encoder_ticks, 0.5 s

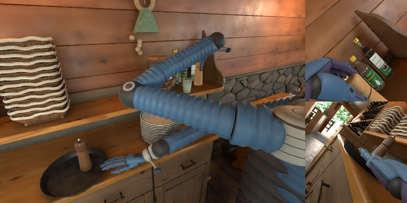R joints 60 -20 -93 76 -161 33 -127, 440 637 919, 8 48 -87, 34 81 48, 31, tips 62 120 84, 27 161 111, 4 173 117, -19 163 112. L joints 93 39 -62 128 50 -89 67, 614 41 1394, 43 -15 -89, -86 23 -45, 49, tips 15 -9 145, 23 -74 142, 6 -73 142, -11 -68 137. Torso joints 475. Camera -116 731 1558, 83 -40 -39, -45 -89 -4
2734,1818,987,2907,220,2427,603,31,62,120,84,27,161,111,4,173,117,-19,163,112,3107,2488,1340,3508,2614,1039,2810,49,15,-9,145,23,-74,142,6,-73,142,-11,-68,137,475

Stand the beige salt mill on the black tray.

2738,1817,983,2903,239,2430,601,31,62,120,84,27,161,110,4,172,118,-19,154,122,3107,2628,1377,3581,2648,974,2831,34,17,-20,146,22,-65,140,6,-69,141,-11,-68,137,477
